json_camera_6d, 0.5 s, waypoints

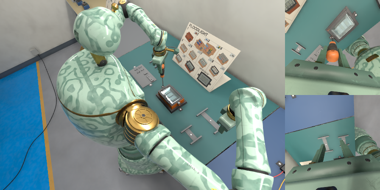R 351 133 604, 18 56 81, -84 51 -17, 48. L 115 -155 860, 18 56 81, -45 78 -44, 33. Base. Camera 855, -18 -57 -81
{"right": {"position": [0.351, 0.133, 0.604], "rotation": [0.508, 0.652, -0.563, -0.843, 0.511, -0.169], "gripper": 0.048}, "left": {"position": [0.115, -0.155, 0.860], "rotation": [0.876, 0.278, -0.394, -0.446, 0.779, -0.441], "gripper": 0.033}, "base": [0.000, 0.000, 0.000]}

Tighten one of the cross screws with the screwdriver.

{"right": {"position": [0.351, 0.133, 0.604], "rotation": [0.508, 0.652, -0.563, -0.843, 0.511, -0.169], "gripper": 0.048}, "left": {"position": [0.113, -0.152, 0.860], "rotation": [0.298, 0.751, -0.590, -0.938, 0.346, -0.032], "gripper": 0.023}, "base": [0.000, 0.000, 0.000]}
